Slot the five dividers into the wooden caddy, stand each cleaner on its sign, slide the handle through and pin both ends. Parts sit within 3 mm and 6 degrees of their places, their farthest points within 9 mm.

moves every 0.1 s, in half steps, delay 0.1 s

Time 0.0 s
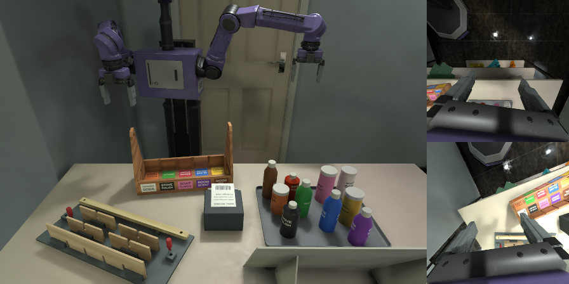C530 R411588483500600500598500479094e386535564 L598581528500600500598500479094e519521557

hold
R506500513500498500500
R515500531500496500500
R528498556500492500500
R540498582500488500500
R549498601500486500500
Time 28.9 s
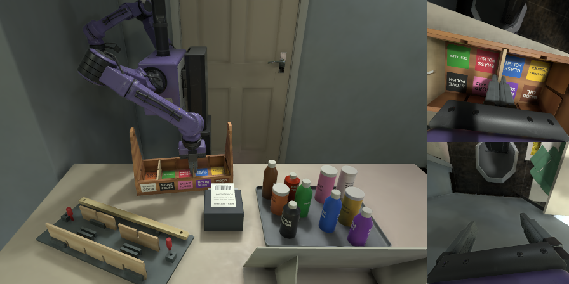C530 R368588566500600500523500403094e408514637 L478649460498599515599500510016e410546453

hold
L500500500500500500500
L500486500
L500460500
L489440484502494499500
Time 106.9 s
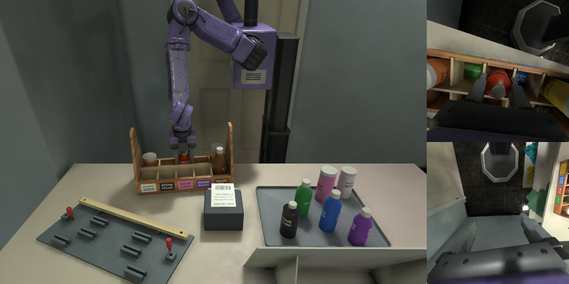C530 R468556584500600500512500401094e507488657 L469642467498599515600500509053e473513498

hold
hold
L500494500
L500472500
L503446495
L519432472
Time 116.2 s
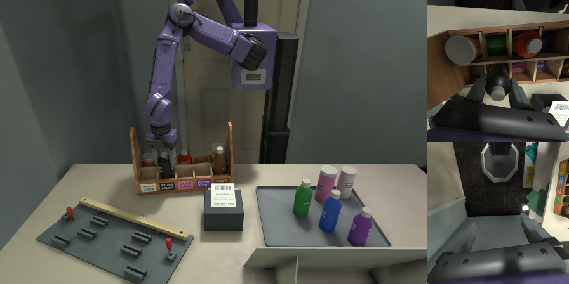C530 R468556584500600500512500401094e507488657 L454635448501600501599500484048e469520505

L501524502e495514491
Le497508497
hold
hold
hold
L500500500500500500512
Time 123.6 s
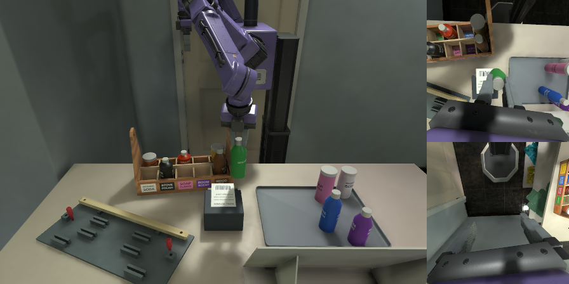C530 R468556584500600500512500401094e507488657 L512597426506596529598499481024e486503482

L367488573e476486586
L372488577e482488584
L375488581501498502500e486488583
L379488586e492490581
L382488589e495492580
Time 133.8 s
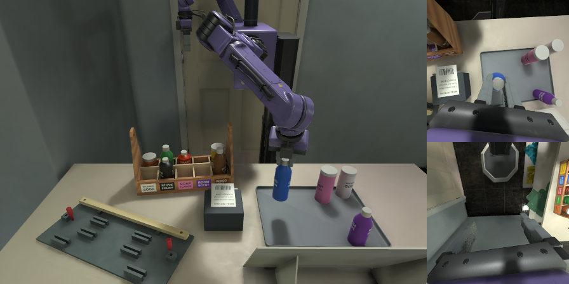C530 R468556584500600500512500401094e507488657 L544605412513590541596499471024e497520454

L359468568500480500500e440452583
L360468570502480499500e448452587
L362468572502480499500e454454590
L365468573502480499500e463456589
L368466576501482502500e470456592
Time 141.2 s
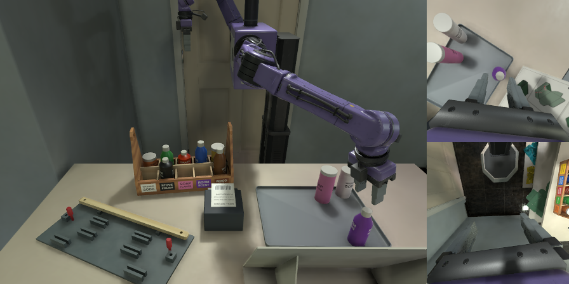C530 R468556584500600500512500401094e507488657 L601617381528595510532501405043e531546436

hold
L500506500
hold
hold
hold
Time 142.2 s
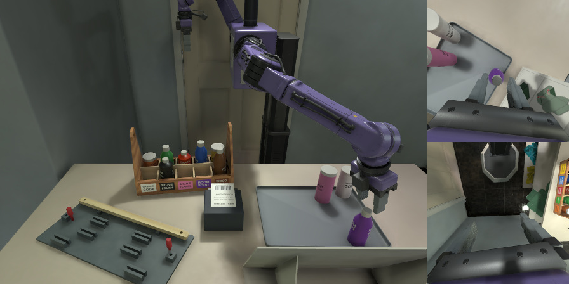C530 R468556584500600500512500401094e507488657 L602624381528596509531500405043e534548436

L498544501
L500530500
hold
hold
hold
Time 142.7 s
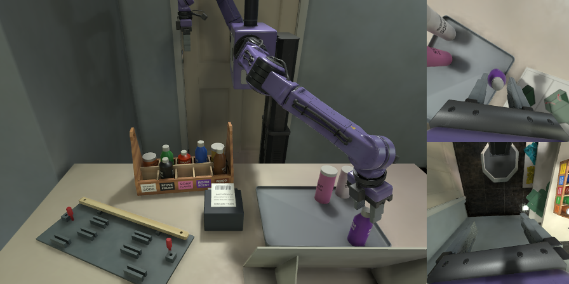C530 R468556584500600500512500401094e507488657 L602630381528595509531500405043e536550436

hold
hold
hold
L502500501
L503500503
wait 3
L500498500500500500460
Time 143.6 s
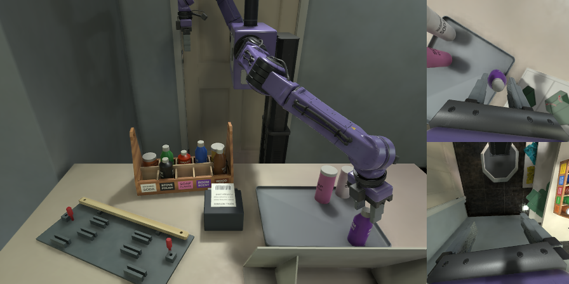C530 R468556584500600500512500401094e507488657 L602630381528596509531500405043e536550436

L500500500500500500460
L500500500500500500462
L500500500
L500496500
L500474500
L496446501
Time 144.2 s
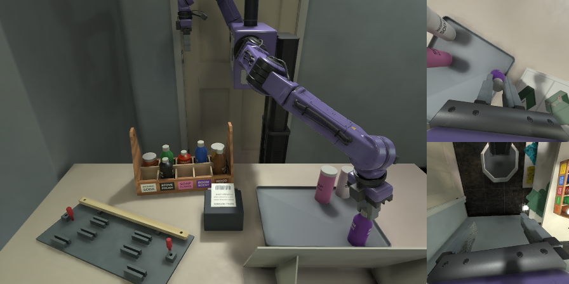C530 R468556584500600500512500401094e507488657 L602630381528596509531500405024e536550436

L477418508500498500500
L451400518499492498500
L419408529499486498500
L390424539499482498500
L374446546500478500500
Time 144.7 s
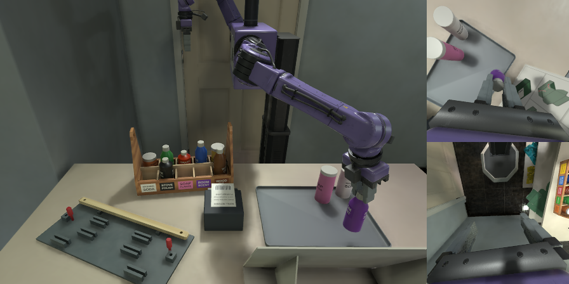C530 R468556584499600500512500401094e507488657 L595615384528596510535499406024e526544437

L365464550500478500500
L363474553502476501500
L359482554502476501500
L360484556502474499500e405466562
L358488556500474500500e409470567
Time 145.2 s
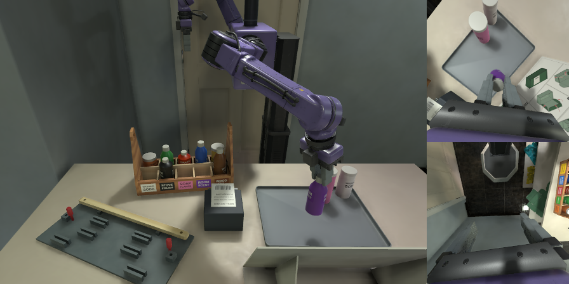C530 R468556584500600500512500401094e507488657 L565609394526596514551499414024e500532448

L358488558500474500500e414472572
L358488558500474500500e423472573
L360488562502474499500e430470578
L362488564502476501500e437472580
L363488565501476502500e442472583
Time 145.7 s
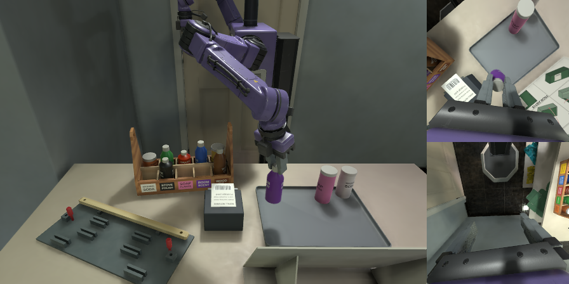C530 R468556584500600500512500401094e507488657 L538607405523596519565499424024e484526463

L364488569501474502500
L365488573500474500500
L368486576502474499500e463470589
L374486583502472499500e468472592
L377486588502472499500e473472595
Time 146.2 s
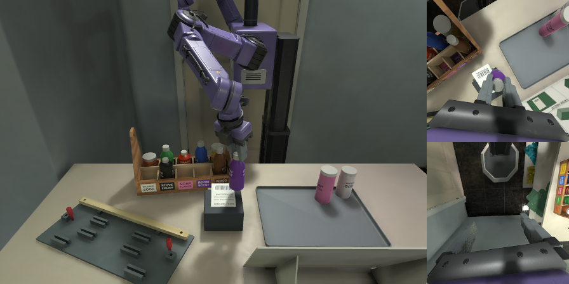C530 R468556584500600500512500401094e507488657 L511605419519596522577499436024e475521480

L387486600500472500500e479468602
L398488610500472500500e486466606
L416490623500474500500e493466614
L437494630500474500500e501470614
L457508620502478499500e501480601
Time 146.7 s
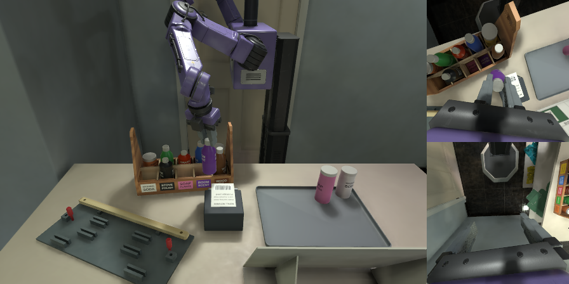C530 R468556584500600500512500401094e507488657 L492603440515596525587499451024e471515501

L472524599502482499500
L483534565
L491536534
L497526511
hold
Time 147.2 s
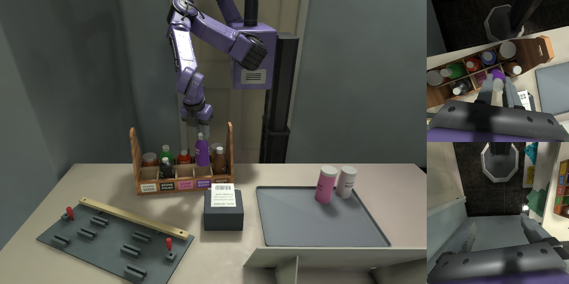C530 R468556584500600500512500401094e507488657 L488608453513595527591499458024e471514511

hold
L499498502
hold
hold
hold
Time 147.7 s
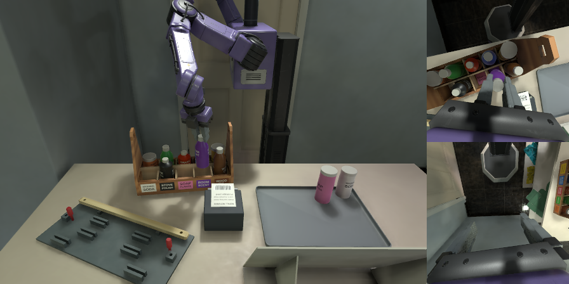C530 R468556584500600500512500401094e507488657 L488609453513595527591499458024e471515510

hold
hold
L500498500
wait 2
L502516499501500502500
L504536499e490520486
L504558499501498502500e483534478
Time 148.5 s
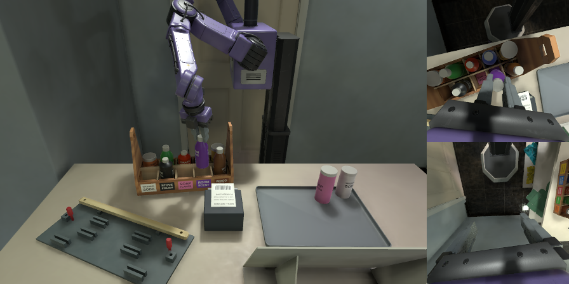C530 R468556584500600500512500401094e507488657 L488611453512595527591500458024e470516509

L501574498e480544474
L500578500e482546472
L500574500e485544475
L500558500
L502540501
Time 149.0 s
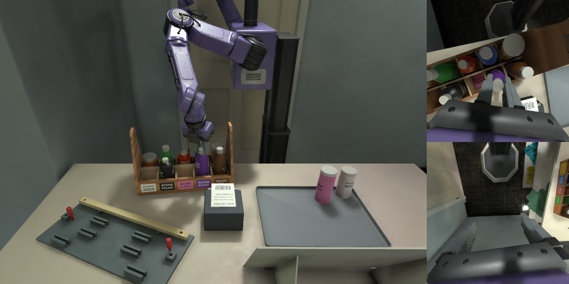C530 R468556584500600500512500401094e507488657 L488625453512595527591500459024e467525504

L500522500
L501510502
hold
hold
hold
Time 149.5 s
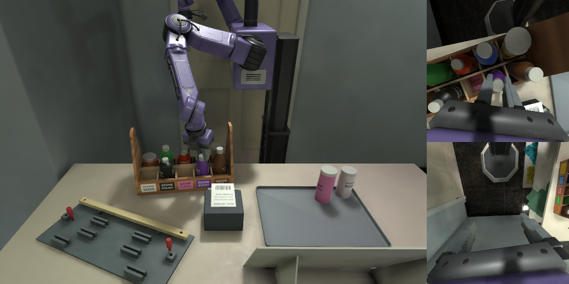C530 R468556584500600500512500401094e507488657 L488630453512596527591500459024e466526503

L500500500500500500527
hold
hold
hold
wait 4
L500484500
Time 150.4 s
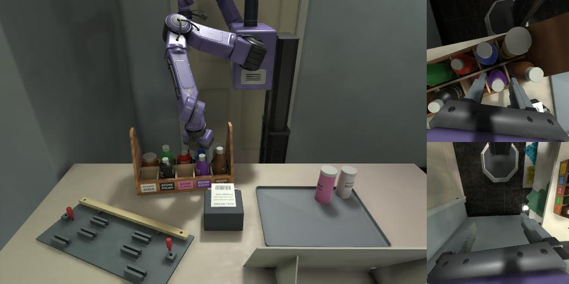C530 R468556584500600500512500401094e507488657 L488630453512596527591500459051e466526503

L502458499
L516432491e512464513
L544416477e515460502
L576418460500502500500e514468477
L601434445e514482446
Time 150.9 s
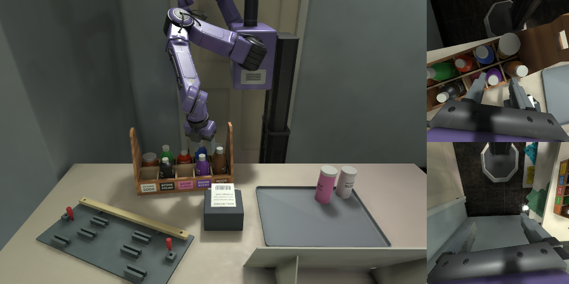C530 R468556584500600500512500401094e507488657 L493618450511596527591501459051e469520504

L620456433e511498422
L627474427e515510404
L633486427499502498500e518520395
L636494431e526524391
L641496440499504498500e532528391
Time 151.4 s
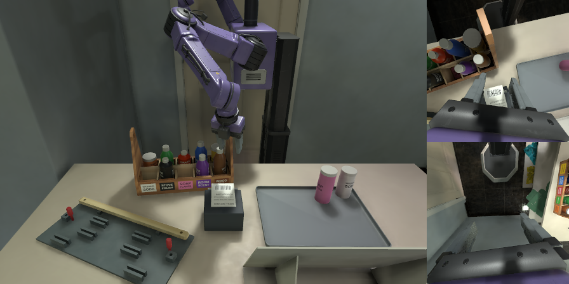C530 R468556584500600500512500401094e507488657 L517612436512596527591501458051e472521486

L643498447e541528393
L648498457e548528397
L650500466e555530399
L653500474e562530404
L655498482498502499500e570530408
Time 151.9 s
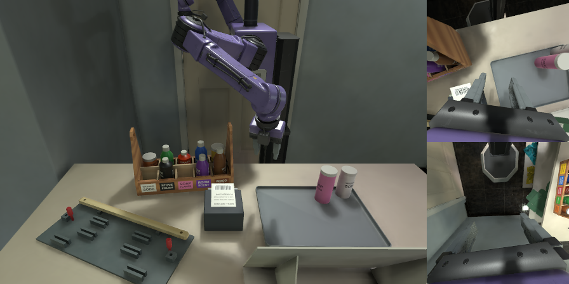C530 R468556584500600500512500401094e507488657 L546611428512595527590501457051e482527465

L654498488e577532412
L656498492e583532417
L655500496499502498500e592536420
L653502499e596536427
L641512500
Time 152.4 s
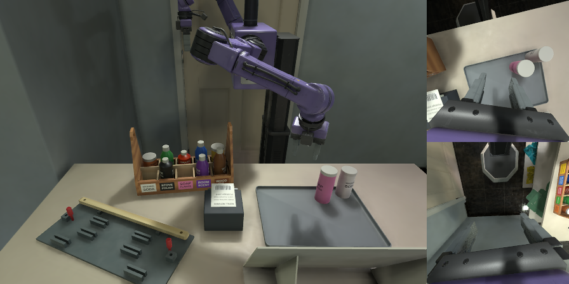C530 R468556584500600500512500401094e507488657 L577611426512595527590501456051e499533448

L621526501498502499500
L586536503
L550540501
L521534500
L506522498
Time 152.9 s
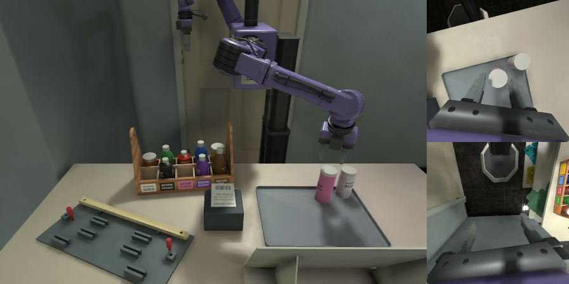C530 R468556584500600500512500401094e507488657 L593617427513596526589500455051e512538441

hold
hold
hold
hold
L500508500500502500519
L501518502
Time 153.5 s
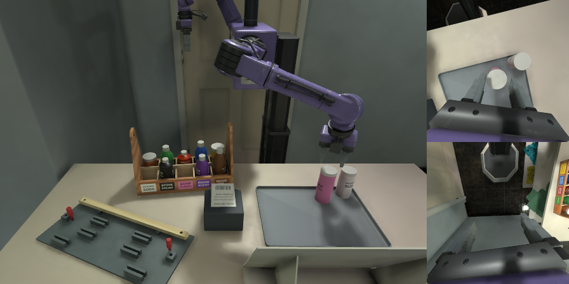C530 R468556584500600500512500401094e507488657 L593618427513596526589500455051e512538441

L501524502502502499500
L501528502
L500538500
L500546500
L499554498
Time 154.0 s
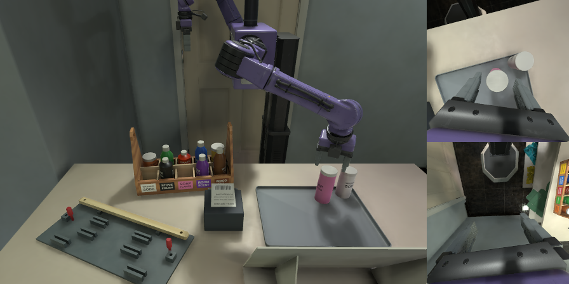C530 R468556584500600500512500401094e507488657 L594624427514595527589500454070e514540440

L499554498
L498540501
hold
hold
hold
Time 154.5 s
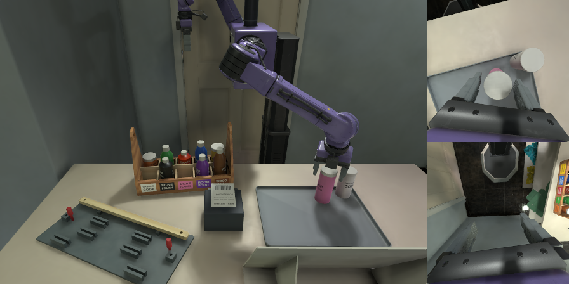C530 R468556584500600500512500401094e507488657 L593632427514595527589500454070e516541439

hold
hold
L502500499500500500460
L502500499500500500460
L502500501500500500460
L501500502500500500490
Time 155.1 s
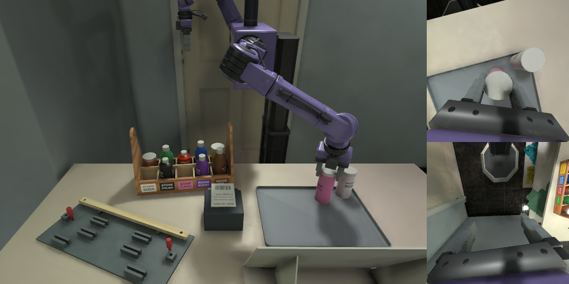C530 R468556584500600500512500401094e507488657 L593632427514595527589500454051e516541439

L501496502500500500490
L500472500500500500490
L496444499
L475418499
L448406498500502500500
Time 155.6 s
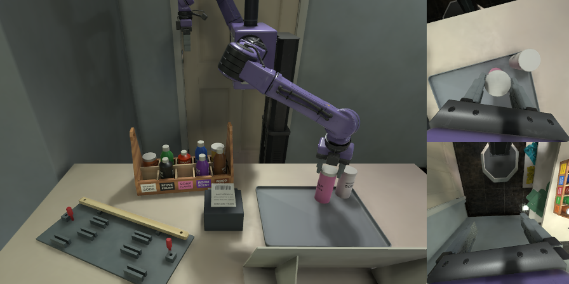C530 R468556584500600500512500401094e507488657 L593625427514595527589500454052e513539440

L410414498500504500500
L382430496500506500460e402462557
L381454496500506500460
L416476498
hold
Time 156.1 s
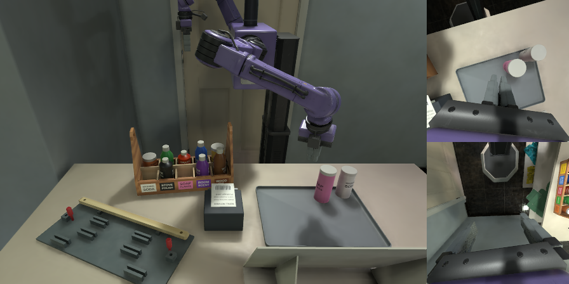C530 R468556584500600500512500401094e507488657 L573612426515596525587499451000e496532450

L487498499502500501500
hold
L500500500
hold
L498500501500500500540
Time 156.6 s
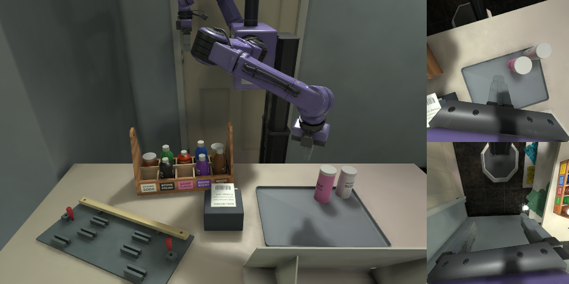C530 R468556584500600500512500401094e507488657 L572612426514595526587500451000e495532451

L515498502500504500540
L538498504500512500540
L570494505500520500533
L598494508500528500500
L604504508498530501500
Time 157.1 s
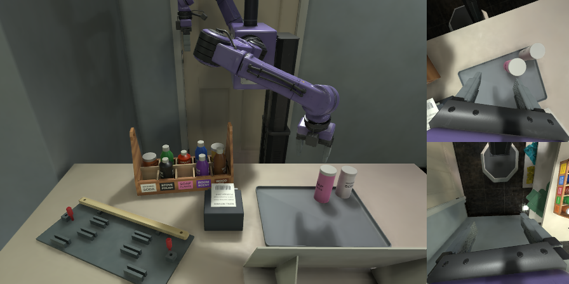C530 R468556584500600500512500401094e507488657 L580611426517595525583500444070e500533448

L594520509498528501500
L567534508500520500500
L538538504499512498500
L515532502
L504520501
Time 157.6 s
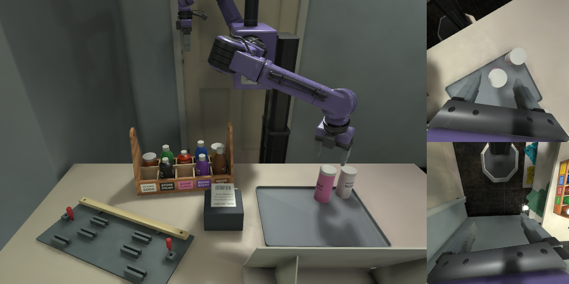C530 R468556584500600500512500401094e507488657 L593617428520596522575500433070e508537443

hold
hold
hold
L500516500
L500532500
L500550500
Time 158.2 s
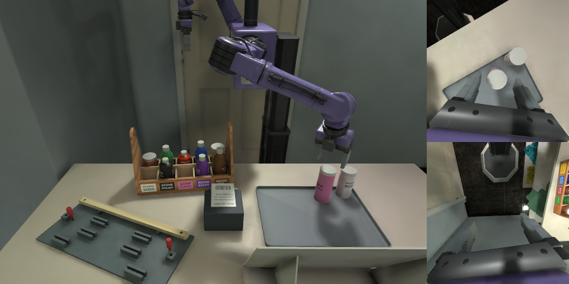C530 R468556584500600500512500401094e507488657 L593619428520595522574500433070e509537442

L502558499
L501562502
L501556502
L500540500
hold
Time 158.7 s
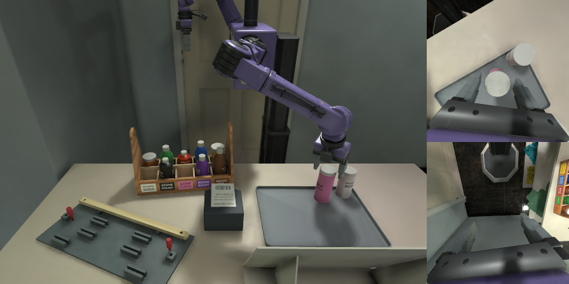C530 R468556584500600500512500401094e507488657 L594630428520595522574500433070e512540441

L500508500
hold
hold
hold
hold
L500500500501500502460
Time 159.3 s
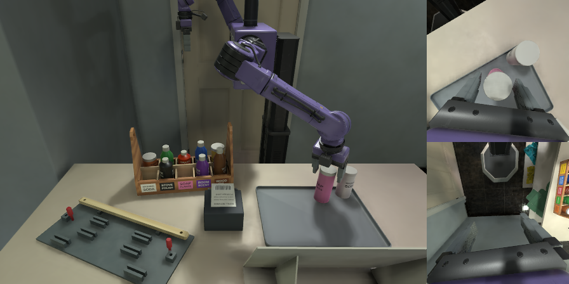C530 R468556584500600500512500401094e507488657 L594632428520595522574500433070e513540440

L500500500501500502460
L500500500500500500460
L500500500500500500490
L500484500500500500490e492504502
L500460500500500500490
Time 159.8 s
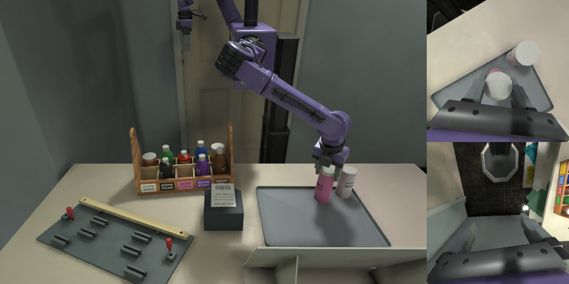C530 R468556584500600500512500401094e507488657 L593632428520596522574500433051e513540440

L481436499
L444426499
L406426497
L379436497500498500500
L363444495e400456574
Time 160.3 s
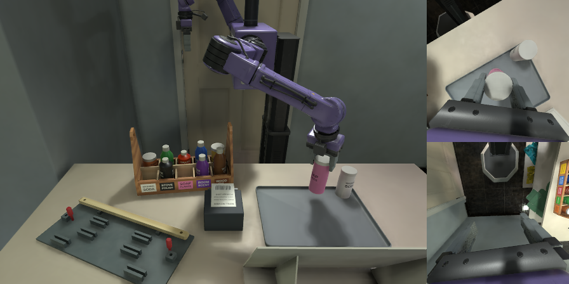C530 R468556584499600500512500401094e507488657 L582619427520596522574499433051e500535447

L357454494e404462581
L354458497e412464587
L352460500502498501500e421464591
L352460504e431462594
L351462509e440464596
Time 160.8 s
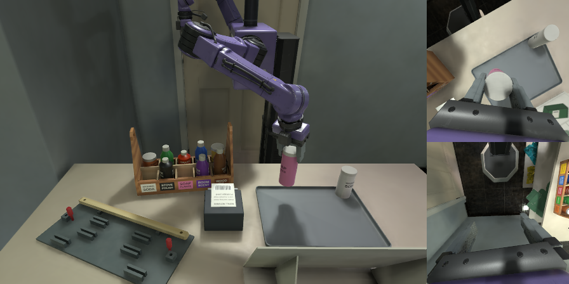C530 R468556584500600500512500401094e507488657 L554610426520596522575500434051e483527464

L352462514501498502500e447464600
L354462520e454462604
L354462526e463466604
L353460533e469466606
L356460540502498499500e478468606
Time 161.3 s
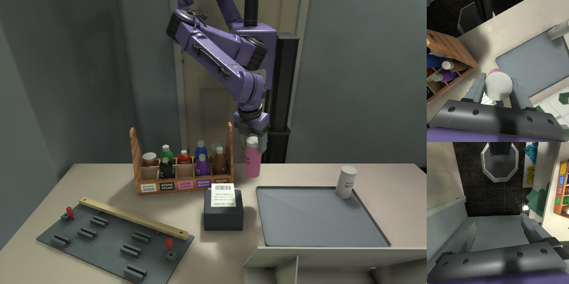C530 R468556584500600500512500401094e507488657 L525603430519596522576500435051e473520484

L357462546e487468603
L361462551e493470602
L362464557501498502500e500470598
L363470561e504474590
L362480564501498502500e506480581
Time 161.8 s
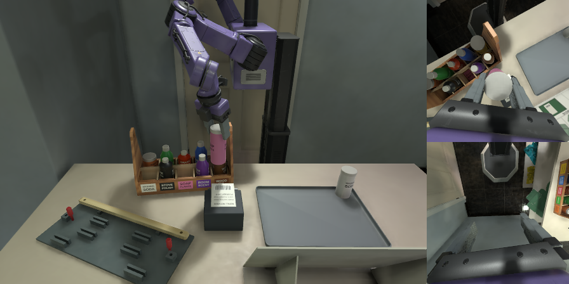C530 R468556584500600500512500401094e507488657 L497596439519596522577500436051e471515505

L366500562e504494567
L371528559e498510551
L393558549500498500500e490524532
L424580534e482536511
L456582521e481538499
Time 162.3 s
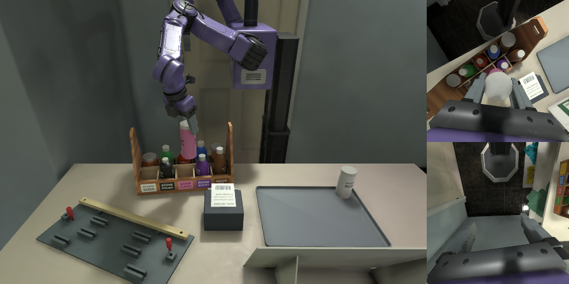C530 R468556584500600500512500401094e507488657 L474602450519596522577500436051e470517515

L478570510e483536492
L493548504
hold
hold
hold
